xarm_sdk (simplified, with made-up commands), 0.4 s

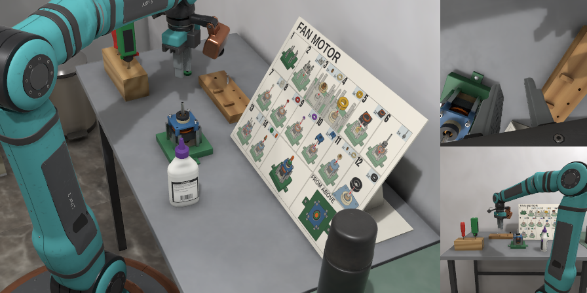R 491 196 134, 0 -1 -100, 92 39 -1, 28. Camera -248 -828 889, 50 60 -62, 77 -64 0
arm.set_servo_cartesian([491.0, 195.6, 133.8, -179.7, 0.3, 113.0])
arm.set_gripper_position(215)

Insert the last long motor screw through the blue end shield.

arm.set_servo_cartesian([599.5, 209.1, 112.9, -179.8, 0.2, 95.1])
